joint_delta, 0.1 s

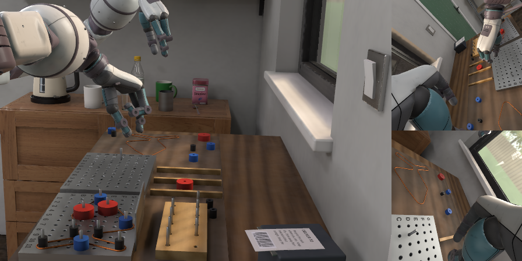R joints -28 137 80 134 65 -66 50, 622 -15 135, 28 -15 -95, 71 70 10, 7, tips 21 39 153, 24 77 155, 9 54 92. L joints 127 63 -52 110 104 -85 -16, 665 271 300, 19 6 -98, -45 89 -4, 33, tips 21 -21 153, 22 -95 155, 8 -54 93. Torso joints 270. Camera 770 -1278 463, 1 97 -25, 100 0 4

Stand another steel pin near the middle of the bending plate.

R504444497470536536403501t500501500m500500500 L500500500500500500500499t500500500i500500500m500501500
